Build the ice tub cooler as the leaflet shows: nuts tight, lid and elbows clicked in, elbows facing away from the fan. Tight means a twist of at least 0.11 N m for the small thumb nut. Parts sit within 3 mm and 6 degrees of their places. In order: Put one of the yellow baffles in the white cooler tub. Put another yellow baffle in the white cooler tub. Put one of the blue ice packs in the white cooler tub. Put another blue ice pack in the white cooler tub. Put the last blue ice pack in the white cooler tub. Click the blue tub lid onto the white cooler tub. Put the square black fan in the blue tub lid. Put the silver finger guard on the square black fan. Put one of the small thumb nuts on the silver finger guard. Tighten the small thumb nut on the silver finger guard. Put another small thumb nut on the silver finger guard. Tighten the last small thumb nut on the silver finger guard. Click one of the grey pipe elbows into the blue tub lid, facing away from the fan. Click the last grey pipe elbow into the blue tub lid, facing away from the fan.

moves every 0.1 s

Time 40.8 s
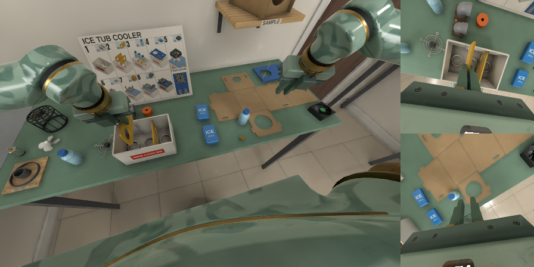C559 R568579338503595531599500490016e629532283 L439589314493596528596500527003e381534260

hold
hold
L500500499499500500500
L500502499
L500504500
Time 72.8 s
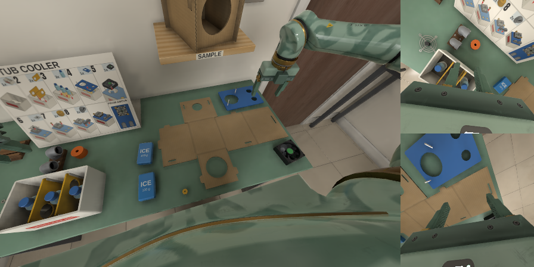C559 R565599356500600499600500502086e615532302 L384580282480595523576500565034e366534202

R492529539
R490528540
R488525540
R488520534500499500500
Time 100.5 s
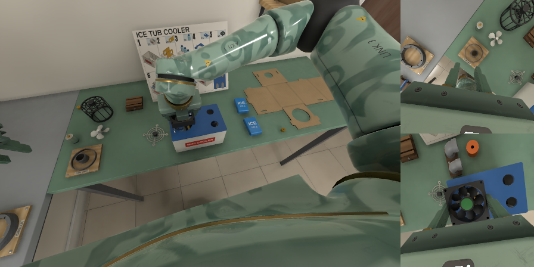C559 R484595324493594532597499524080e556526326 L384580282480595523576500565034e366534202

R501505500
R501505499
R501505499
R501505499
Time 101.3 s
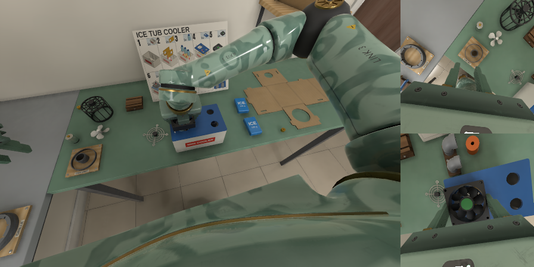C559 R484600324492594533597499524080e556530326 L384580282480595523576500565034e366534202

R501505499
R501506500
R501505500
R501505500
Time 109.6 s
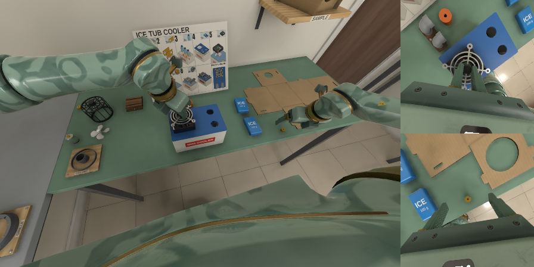C559 R594617332502595532600500495094e636541260 L484591325518595525581500441018e407535282

L500504499
L500504500
L500504500
L500505500
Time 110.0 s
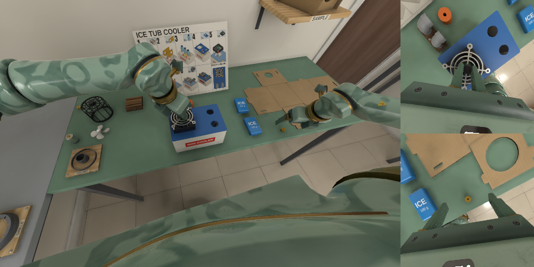C559 R594617332502595532600500495094e636541260 L484593325518595525581500441018e407537282

L500505499
L500499500
hold
hold
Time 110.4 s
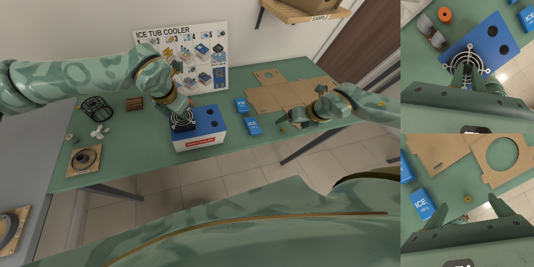C559 R594617332502595532600500495094e636541260 L484593325518595525581500441019e407537283

L500499499
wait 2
L499500500
L499501501
L499501500
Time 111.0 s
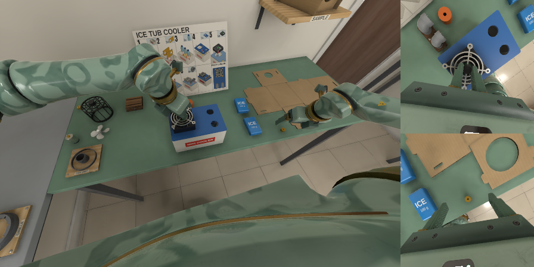C559 R594617332502595532600500495094e636541260 L484594325518595525581500441019e407537282

L499500499
L499500498
L500500498
L501500498
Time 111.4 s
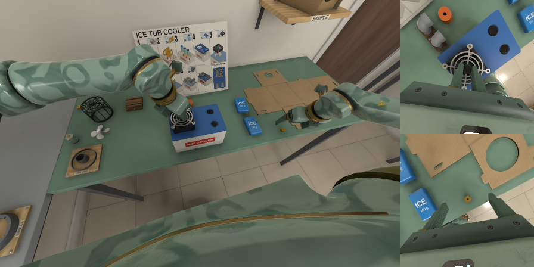C559 R594617332502595532600500495094e636541260 L484594324518595525581500441019e407537282

L502500499
L502499500
L501499501
L500499501
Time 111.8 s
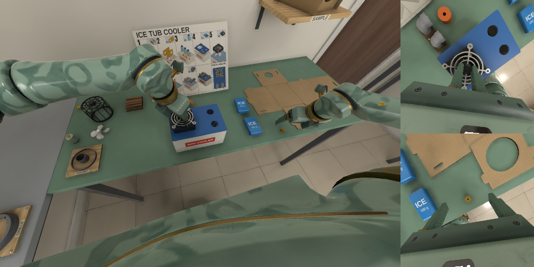C559 R594617332502595532600500495094e636541260 L485594325518595525581500441019e408537283

L499500501
L498500501
L498500500
L500499499
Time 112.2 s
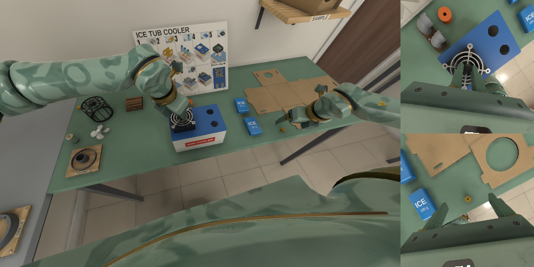C559 R594617332502595532600500495094e636541260 L484594325518595525581500441019e407537282

hold
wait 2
L500501499
L500503499
L500504499
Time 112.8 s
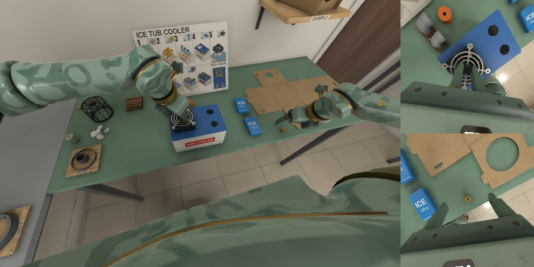C559 R594617332502595532600500495094e636541260 L484594325518595525581500441019e407537282

L500504500
L500504500
L500504500
L500503499
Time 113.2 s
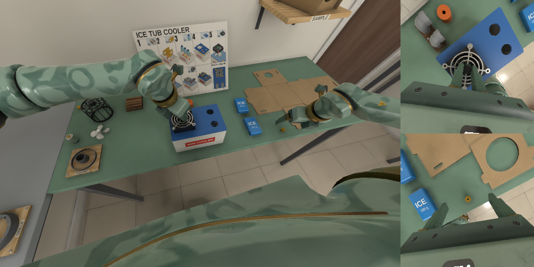C559 R594617332502595532600500495094e636541260 L484596325518595525581500441019e407539282

hold
L500501500
L500501500
L500500500
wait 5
L500500500500500500513
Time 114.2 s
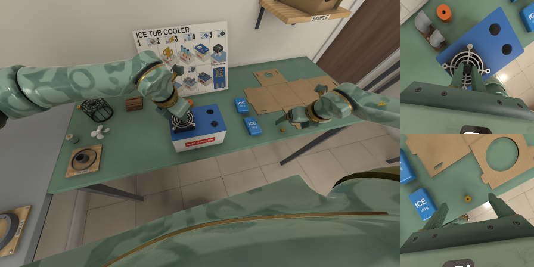C559 R594617332502595532600500495094e636541260 L484597325518595525581500441019e407539283

L500499500
hold
hold
hold
hold
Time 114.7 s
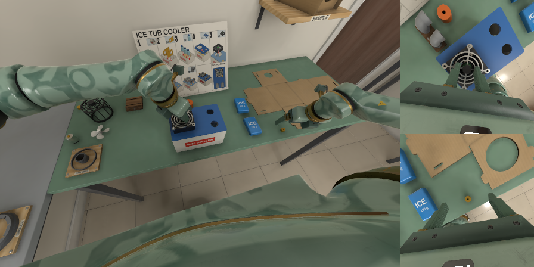C559 R594617332502595532600500495094e636541260 L484596325518595525581500441032e407538283

R499515499500500500460 L498485498500499500500
R499529499500500500460e498495517 L493471496500497500500
R499530500500500500460e498493519 L478465491499492500500
R499523499500500501480e497496515 L463468485499487500500
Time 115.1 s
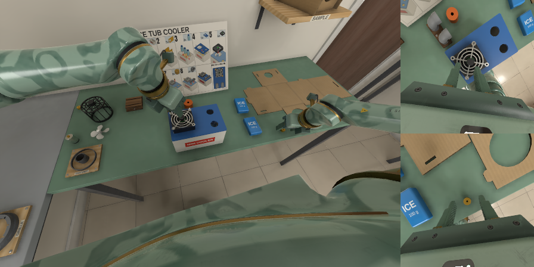C559 R594626331502595532600499495053e635540265 L480587323516595526584500446032e403533280

R499512499 L450478480498482501500
L444489477498480501500
L442496476497479501500
L442498476498478501500
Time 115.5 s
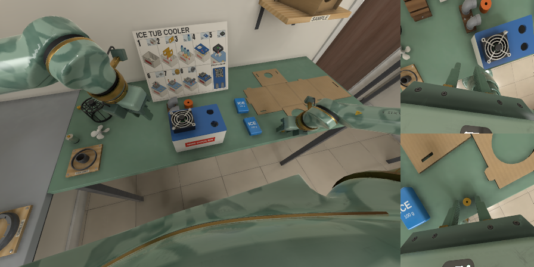C559 R594630332502595532600500495036e635540268 L455580313508596527597499475032e387529267

L442497475498478501500
L441497474498478501500
L441496475499477501500
L442496475499477501500
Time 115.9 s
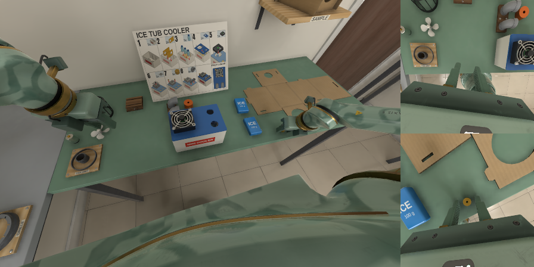C559 R594630332502595532600500495036e635540268 L430579303498596527600500507032e373529248

L442496474500477501500
L442496474500477501500
L442495474501477502500
L443495474501477502500
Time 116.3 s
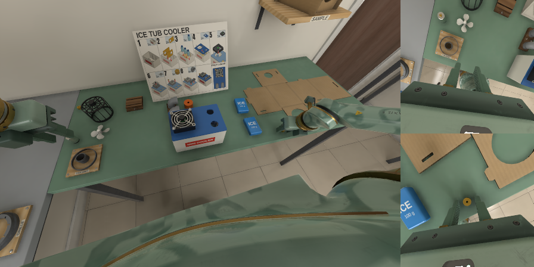C559 R594630332502595532600500495036e635540268 L406577292489596526592500539032e366530224

L443495474501477501500
L445497475502478501500
L459507481501483501500
L476515488500490501500
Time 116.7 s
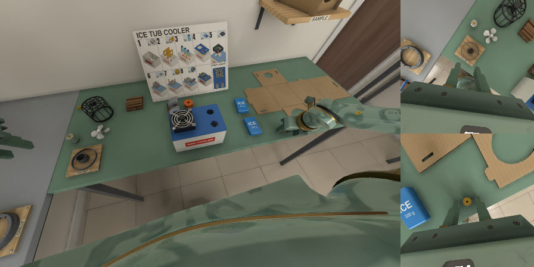C559 R594630332502595532600500495036e635540268 L387578283482595524578499563032e366533205

L489512495500496501500
L496504498500498501500
hold
L500500500
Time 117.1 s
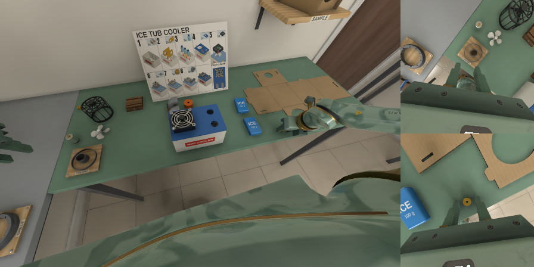C559 R594630332502595532600500495036e635540268 L385580282480595524576500565032e366534203

hold
hold
R500500500500500500464
R500501500
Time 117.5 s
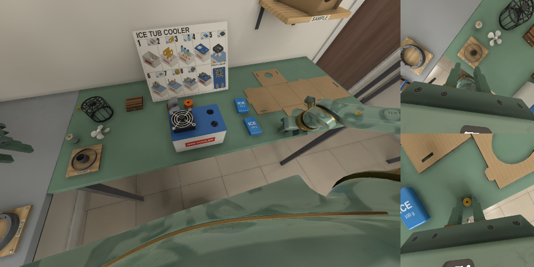C559 R594630332502595532600500495017e635540268 L385580282480595524576500565032e366534203

hold
R500499500
R497486501
R492471502501499500500
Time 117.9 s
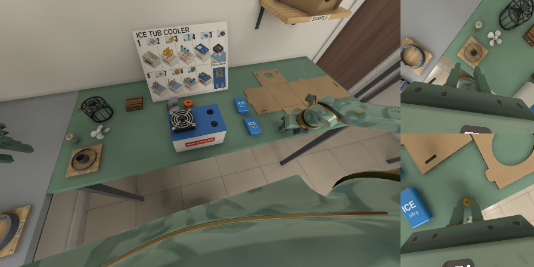C559 R593626332501595532600500495017e635539267 L385580282480595524576500565032e366534203

R476464504501497500500
R459465507500495499500
R446472510499494499500
R440480511499493500500
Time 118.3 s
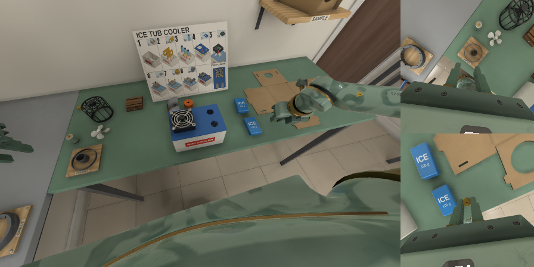C559 R575613335500595532600499502017e633538275 L385580282480595524576500565032e366534203

R438485510500493501500
R438486509500493501500
R438485507500492500500
R438484504500492500500e462491548
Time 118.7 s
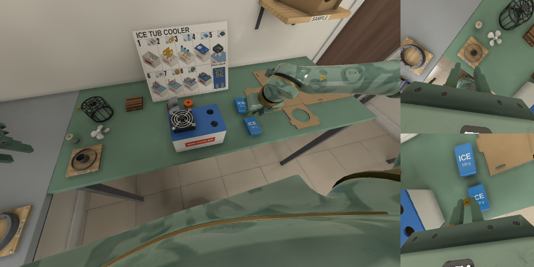C559 R548607338497595531599499513017e620537297 L385580282480595524576500565032e366534203

R438483499500492501500e459490543
R438483495500492501500e456490539
R440483490500492500500e452491535
R440483484500492500500e450490531
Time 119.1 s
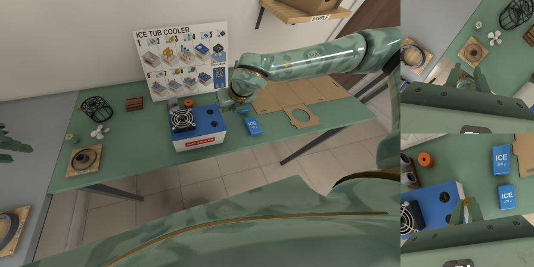C559 R522599335493595531597499525017e600532314 L385580282480595524576500565032e366534203

R442483479500492501500e449490525
R444483475500492501500
R445483472500492501500
R446484470500492500500
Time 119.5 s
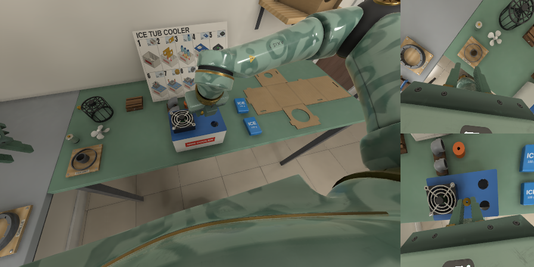C559 R501593326489595530594499534017e577528324 L385580282480595524576500565032e366534203

R447484470500492500500
R449486471500492501500
R461497477500494501500
R476508485500497501500
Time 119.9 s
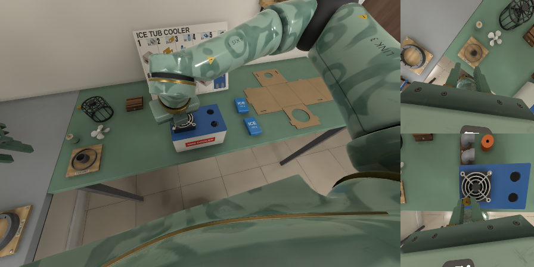C559 R480589313486595529590499544017e555526326 L385580282480595524576500565032e366534203

R489509494500498501500
R497504498
hold
hold
R501500500
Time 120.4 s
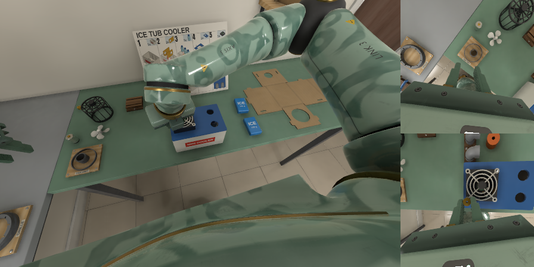C559 R478591312485595529589500546017e552528325 L385580282480595524576500565032e366534203

R501502500500501499500
R500504500499501499500
R500505499
R500505499
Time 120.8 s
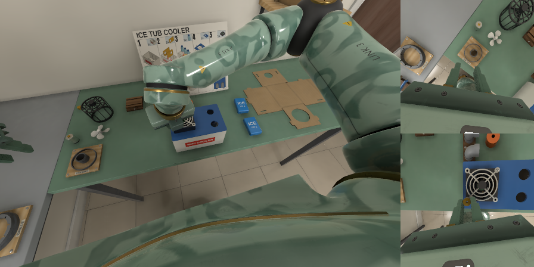C559 R478593312487595528589499545017e551528325 L385580282480595524576500565032e366534203

R500504499
R500504500
R500505500
R501505500
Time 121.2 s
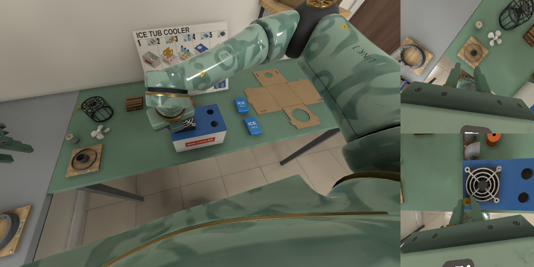C559 R478595312486595528589500545017e551530326 L385580282480595524576500565032e366534203

R501498500
hold
hold
R500500499
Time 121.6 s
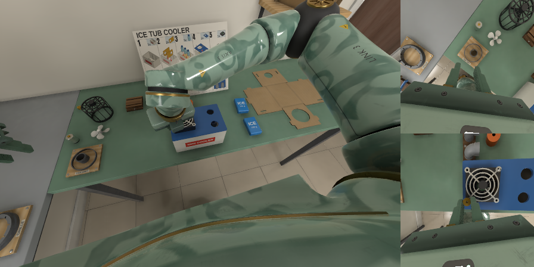C559 R478594312486595528589499545017e551530326 L385580282480595524576500565032e366534203

hold
hold
R501500500
R500500501
hold
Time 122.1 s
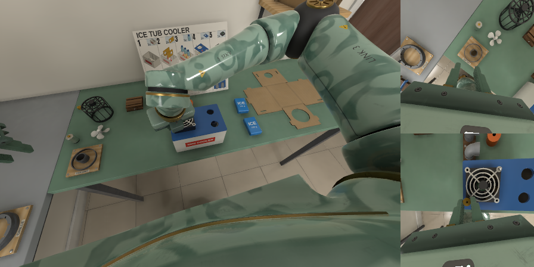C559 R478595313486595528589500545017e551530326 L385580282480595524576500565032e366534203

R499500499
R500500498
R501500498
R502500498
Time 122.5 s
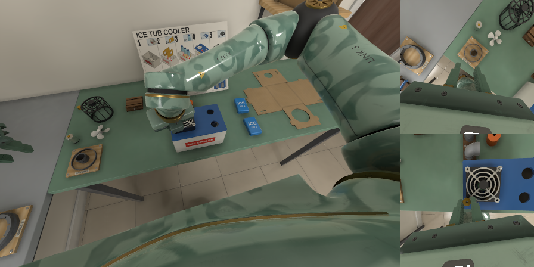C559 R478595312486595528589499545017e551530325 L385580282480595524576500565032e366534203

R502500499
R502500500
R502500501
R501499502
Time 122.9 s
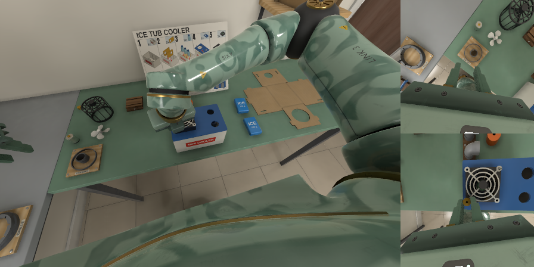C559 R478595312486595528589500545017e551530326 L385580282480595524576500565032e366534203

R500499502
R499499501
R498500499
R499500499
